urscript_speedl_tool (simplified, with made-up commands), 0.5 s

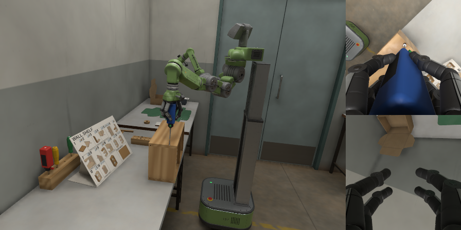R 30 217 2424, -57 58 59, -47 36 -81, 40, tips 19 -28 146, 18 28 147, -18 28 147, -18 -28 147. L 7 369 1118, -1 100 0, -81 -1 -59, 19, tips 23 16 144, 18 -20 145, -18 -14 144, -18 16 144. Base. Camera 755, 1 30 95, 100 -5 0

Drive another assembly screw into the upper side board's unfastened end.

right: speedl(in_tool([0.000, 0.000, 0.000, 0.00, 0.00, 0.00]), a=5)
right: rq_move(174)
right: set_thumb([0.000, 0.000, 0.000])
right: set_index([0.000, 0.000, 0.000])
right: set_middle([0.000, 0.000, 0.000])
right: set_ring([0.000, 0.000, 0.000])
left: speedl(in_tool([0.000, 0.000, 0.004, 0.00, 0.00, 0.00]), a=5)
left: rq_move(245)
left: set_thumb([0.000, 0.000, 0.000])
left: set_index([0.000, 0.000, 0.000])
left: set_middle([0.000, 0.000, 0.000])
left: set_ring([0.000, 0.000, 0.000])
set_base([0.000, 0.000, 0.000])
